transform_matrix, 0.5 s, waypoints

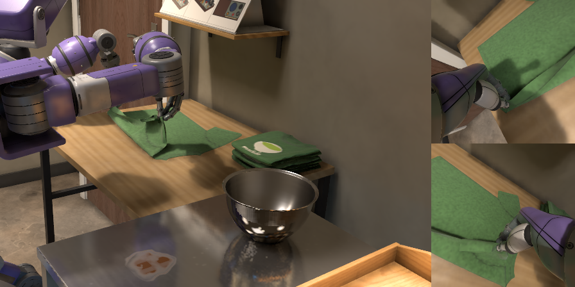R 560 79 101, -24 3 -97, 96 -12 -25, 0, tips 15 41 125, 22 53 126, 6 52 126, -12 47 122. L 553 393 46, -36 4 -93, -93 12 36, 0, tips 14 -41 125, 22 -53 126, 3 -51 126, -12 -46 122. Base. Camera -237 -1280 628, 55 75 -36, 82 -58 5
right matrix: 0.126 0.962 -0.244 0.560 0.992 -0.122 0.033 0.079 0.002 -0.246 -0.969 0.101; gripper: 0.000; thumb: 0.015 0.041 0.125; index: 0.022 0.053 0.126; middle: 0.006 0.052 0.126; ring: -0.012 0.047 0.122
left matrix: -0.123 -0.925 -0.359 0.553 -0.992 0.116 0.040 0.393 0.005 0.361 -0.933 0.046; gripper: 0.000; thumb: 0.014 -0.041 0.125; index: 0.022 -0.053 0.126; middle: 0.003 -0.051 0.126; ring: -0.012 -0.046 0.122
base: 0.000 0.000 0.000

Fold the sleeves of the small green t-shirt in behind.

right matrix: 0.128 0.961 -0.244 0.601 0.992 -0.122 0.036 0.075 0.005 -0.246 -0.969 0.061; thumb: 0.021 0.087 0.098; index: 0.018 0.025 0.112; middle: 0.005 0.037 0.118; ring: -0.012 0.048 0.122
left matrix: -0.132 -0.889 -0.439 0.564 -0.991 0.117 0.061 0.392 -0.003 0.444 -0.896 0.036; thumb: 0.022 -0.086 0.097; index: 0.018 -0.026 0.112; middle: 0.005 -0.037 0.118; ring: -0.012 -0.047 0.122
